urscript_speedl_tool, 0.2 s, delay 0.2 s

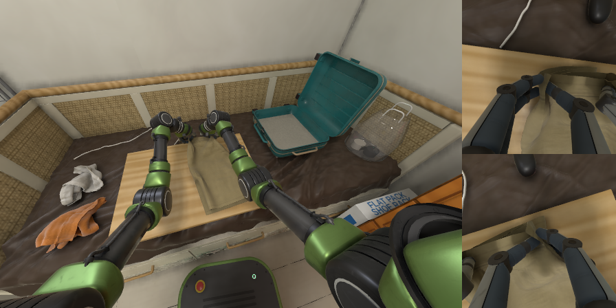R -127 622 696, -2 89 46, 100 0 5, 1, tips 0 -7 144, 12 3 148, -12 19 145. L -252 617 660, -7 93 37, 96 -5 29, 0, tips 0 14 145, 12 -1 146, -12 -3 146. Base. Head -8 48. Camera 720, 0 75 67, 100 0 0

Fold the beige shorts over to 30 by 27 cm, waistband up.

speedl(in_tool([0.005, 0.005, -0.082, 0.07, 0.17, -0.06]), a=5) # right
rq_move(255) # right
set_thumb([0.000, 0.000, 0.000]) # right
set_index([0.000, 0.000, 0.000]) # right
set_middle([0.000, 0.000, 0.000]) # right
speedl(in_tool([-0.017, 0.008, -0.081, 0.00, 0.18, -0.04]), a=5) # left
rq_move(255) # left
set_thumb([0.000, 0.000, 0.000]) # left
set_index([0.000, 0.000, 0.000]) # left
set_middle([0.000, 0.000, 0.000]) # left
set_base([0.000, 0.000, 0.00])
set_head([0.00, 0.00])
